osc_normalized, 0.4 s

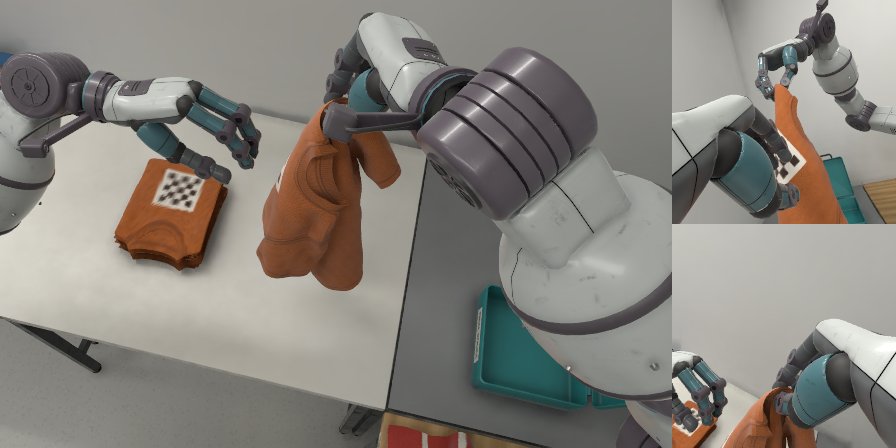R 661 -249 571, 25 32 -91, 97 -7 24, 0, tips 22 52 151, 31 68 154, 6 66 153. L 687 -112 427, -33 -71 -62, -7 67 -74, 30, tips 21 -33 153, 30 -83 155, 6 -84 154. Base. Camera 295 -201 986, 47 -8 -88, -3 -100 7

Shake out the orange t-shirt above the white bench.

[0.014, 0.010, -0.001, 0.000, 0.000, 0.000, 1.00, 0.000, 0.000, 0.000, 0.000, 0.000, 0.000, 0.000, 0.000, 0.000, 0.058, 0.107, -0.031, 0.016, 0.320, 0.182, 0.39, 0.002, 0.020, 0.000, 0.000, -0.018, 0.000, 0.000, -0.019, 0.000, 0.000, 0.000, 0.000]
